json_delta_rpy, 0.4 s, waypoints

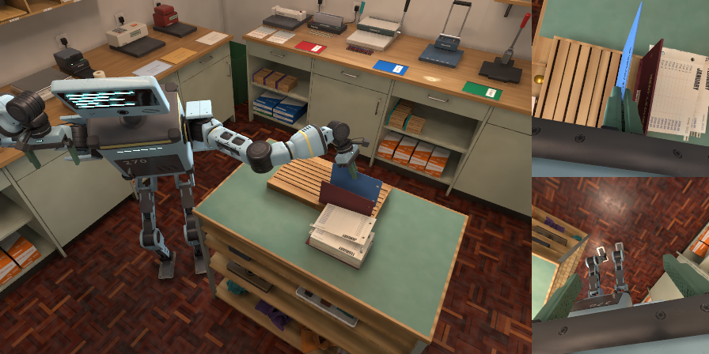R 382 -202 434, 0 0 -100, 0 -100 0, 110. L 364 842 208, 33 37 -87, 74 -67 0, 1. Base. Camera 1313 334 1166, -72 11 -69, 15 99 0

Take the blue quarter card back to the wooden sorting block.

{"right": {"position": {"x": -0.9, "y": 0.0, "z": 0.5}, "rotation": {"roll": 0.1, "pitch": -0.1, "yaw": 0.0}}, "left": {"position": {"x": -0.5, "y": -0.6, "z": -35.4}, "rotation": {"roll": 0.0, "pitch": -0.1, "yaw": 0.4}, "grip": 0.00}, "base": {"forward": -0.7, "left": 0.3, "turn_left": 0.0}}
